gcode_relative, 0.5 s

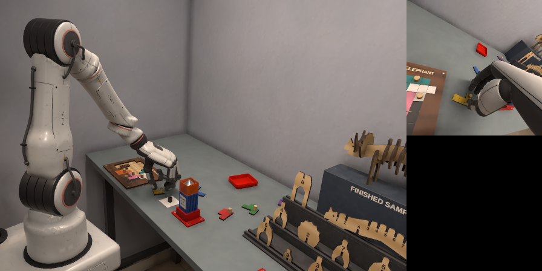R 502 95 37, 0 0 -100, 82 -58 0, 25, tips 22 44 177, 34 90 178, 9 90 178, -14 57 93, -30 56 84. Base. Camera -255 -775 665, 70 62 -34, 67 -74 5

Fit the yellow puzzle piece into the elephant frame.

G91 G1 X-0.3 Y0.1 Z-7.4 A0.0 B0.0 C0.0 S12.3
M100 (thumb) 0.1 7.1 0.0
M100 (index) 0.1 -6.7 -0.3
M100 (middle) 0.0 -8.1 0.1
